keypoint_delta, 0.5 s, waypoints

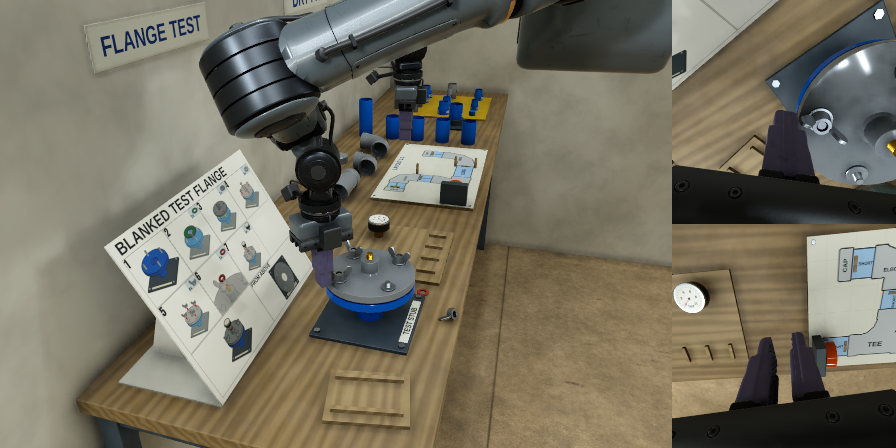R 161 422 1307, 0 100 0, 22 0 98, 17. L -36 512 802, 0 100 0, 89 0 45, 0. Base. Camera 636, -1 45 89, 100 3 0

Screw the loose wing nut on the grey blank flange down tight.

R500500500 L506476505508499519492499481 B500500500
